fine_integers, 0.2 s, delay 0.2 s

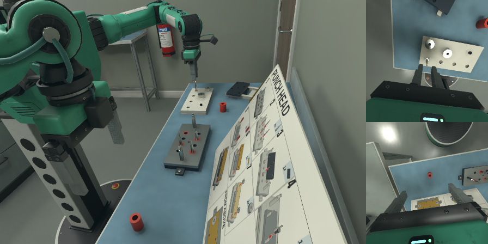R 467 -350 213, 0 0 -100, 0 100 0, 110. L 470 318 89, -1 0 -100, -1 -100 0, 22. Base. Camera 708 -582 454, -29 79 -54, 96 26 -13
46724,-34950,21324,72,-31378,-41,11000,46962,31755,8866,31392,-146,-171,2237,0,0,0

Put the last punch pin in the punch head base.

46715,-34969,21316,73,-31382,-55,11000,46985,31806,8647,31361,-145,-79,2237,2,2,3
